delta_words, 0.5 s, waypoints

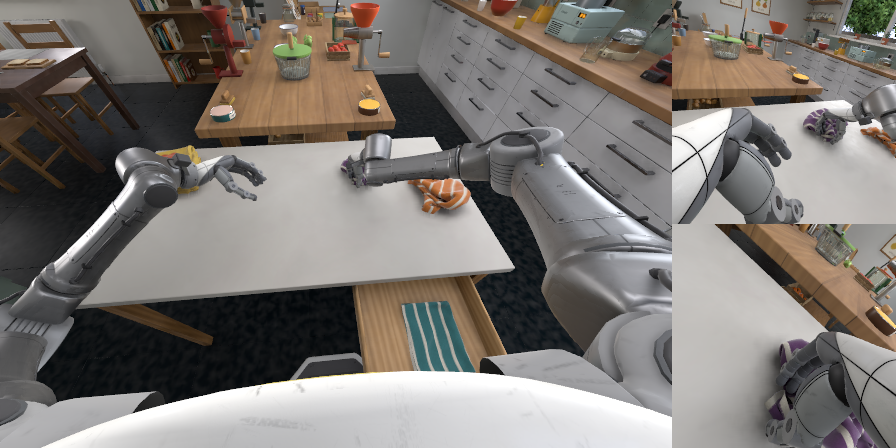R 74 595 664, 0 100 0, -30 0 95, 41, tips 14 22 134, 25 80 136, 6 79 135, -11 80 131. L -218 428 448, 70 71 -6, -8 0 -100, 49, tips 13 -18 134, 25 -83 136, 6 -84 135, -11 -84 131. Base. Camera 1415, 0 80 60, 100 0 0

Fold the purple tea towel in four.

R down 5 close 6t500506499i500496499m500499500r500495500 L right 0t500500500i500500500m500500500r500500500 B500500500
